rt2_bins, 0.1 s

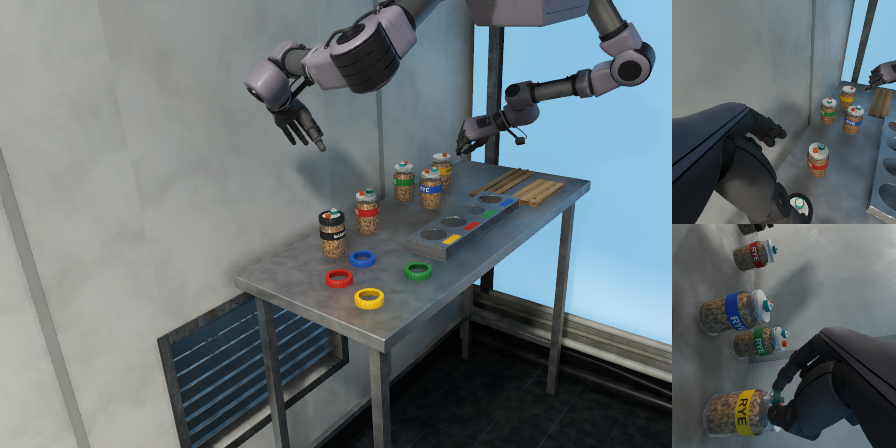R 316 -273 143, 64 -17 -75, 47 85 21, 5, tips 15 32 124, 22 60 125, 5 45 63, -12 43 56, -28 40 51. L 351 331 321, -32 -38 -87, -77 64 0, 96, tips 15 12 123, 26 -105 124, 5 -106 125, -16 -106 122, -40 -102 103. Base. Camera -602 1303 687, 63 -67 -39, -75 -66 -7

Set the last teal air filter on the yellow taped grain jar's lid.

0 144 127 131 121 113 138 255 128 128 128 128 128 128 128 128 128 128 128 128 128 128 128 128 128 128 128 128 128 0 128 128 128 128 128 128 128 128 128 128 128 128 128 128 128 128 128 128
